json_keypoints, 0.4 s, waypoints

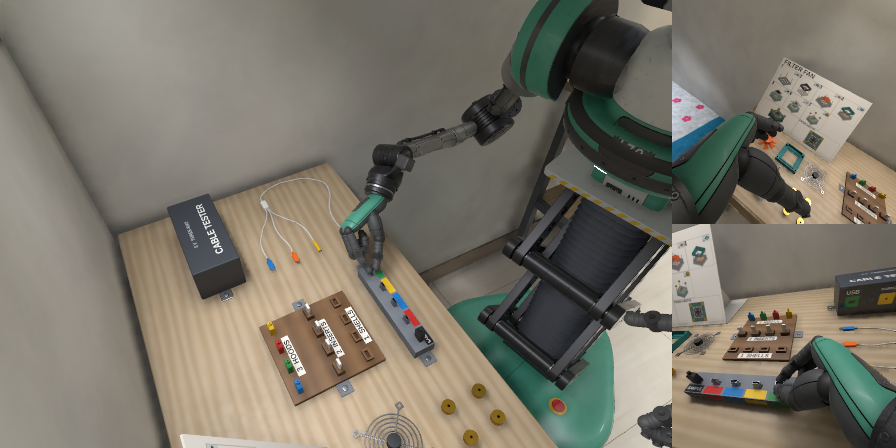R 463 -225 38, 24 69 -68, 95 -33 1, 0, tips 15 39 124, 16 55 126, 7 44 66, -10 41 59, -21 40 54. L 471 193 283, 45 -66 -60, -81 -59 4, 96, tips 15 12 123, 21 -106 124, 4 -106 125, -13 -107 122, -28 -104 102. Base. Camera 847 171 737, -42 -55 -73, -78 63 -2
{"right": {"points": [433.5, -308.3, 119.5, 453.3, -221.8, 38.1, 472.2, -228.3, 38.2], "thumb": [14.7, 39.4, 124.3], "index": [16.3, 54.6, 126.1], "middle": [6.7, 43.9, 66.2], "ring": [-9.5, 40.9, 59.4], "little": [-21.2, 40.4, 53.7]}, "left": {"points": [417.1, 272.8, 354.8, 424.0, 159.1, 285.6, 517.9, 227.1, 280.6], "thumb": [15.0, 12.0, 123.1], "index": [21.1, -105.6, 124.2], "middle": [4.0, -106.2, 125.3], "ring": [-12.6, -106.9, 121.5], "little": [-28.1, -104.4, 102.2]}, "base": [0.0, 0.0, 0.000]}

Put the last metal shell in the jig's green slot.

{"right": {"points": [433.4, -308.1, 116.2, 453.2, -221.5, 34.8, 472.1, -228.1, 34.9], "thumb": [16.2, 42.3, 123.2], "index": [17.3, 50.5, 125.1], "middle": [6.7, 43.9, 66.1], "ring": [-10.5, 41.9, 58.4], "little": [-21.0, 40.4, 53.6]}, "left": {"points": [417.1, 272.9, 354.7, 424.0, 159.2, 285.6, 517.9, 227.2, 280.5]}, "base": [0.1, -0.1, 0.000]}
